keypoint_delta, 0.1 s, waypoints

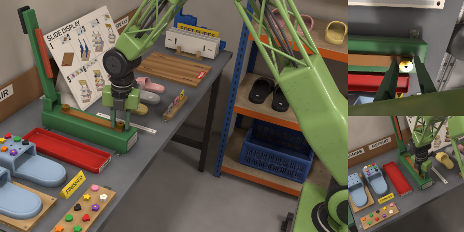R -103 763 1089, 0 100 0, 100 0 -9, 34. Camera 834, 5 54 84, 100 -10 0

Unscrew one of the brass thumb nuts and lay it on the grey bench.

R500500500501500521499500480
